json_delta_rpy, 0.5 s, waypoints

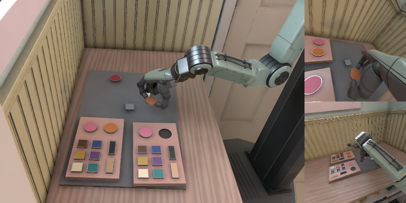R 575 -2 57, 9 6 -99, 57 -82 1, 23, tips 22 26 129, 23 84 130, 8 53 79, -14 51 70. Camera 782 713 706, -21 -73 -65, -98 20 9

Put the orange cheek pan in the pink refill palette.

{"arm": {"position": {"x": -21.4, "y": 105.4, "z": -5.0}, "rotation": {"roll": 1.5, "pitch": -3.3, "yaw": 14.5}, "grip": 0.07, "thumb": {"thumb_x": -0.1, "thumb_y": 2.5, "thumb_z": -1.0}, "index": {"index_x": 0.7, "index_y": -4.3, "index_z": -1.5}, "middle": {"middle_x": 0.0, "middle_y": 0.0, "middle_z": -0.7}, "ring": {"ring_x": 0.0, "ring_y": 0.1, "ring_z": -0.2}}}
